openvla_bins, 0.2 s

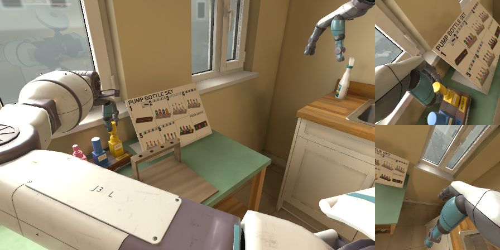R 501 -263 781, 2 89 46, -24 -44 86, 119, tips 21 -14 152, 30 130 154, 6 130 155. L -327 -2 908, 0 87 49, 8 49 -87, 23, tips 21 -34 153, 35 -78 154, 9 -77 154. Base. Camera 1455, -2 -89 -46

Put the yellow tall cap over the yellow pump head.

128 128 128 128 128 128 255 128 128 128 128 128 128 128 128 128 128 135 132 128 128 128 17 128 128 128 128 128 128 128 128 128 128 128 128
